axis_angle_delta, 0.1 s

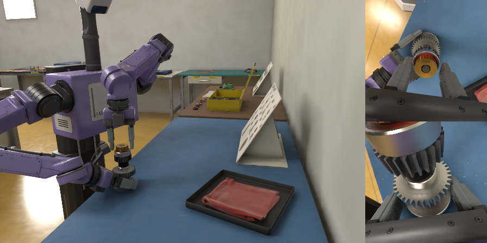R 363 -174 21, 11 86 -50, 99 -12 1, 83. L 364 -173 148, 0 0 -100, 76 65 0, 52. Base. Camera 1025 -782 466, -55 79 -27, 83 56 -2

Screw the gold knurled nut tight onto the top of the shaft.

right position: -0.1 0.0 0.0; rotation: 0.11 0.86 0.49 0.2; gripper: 7.3
left position: 0.0 0.1 0.0; rotation: 0.00 -0.01 1.00 32.5
base: 0.0 0.0 0.0
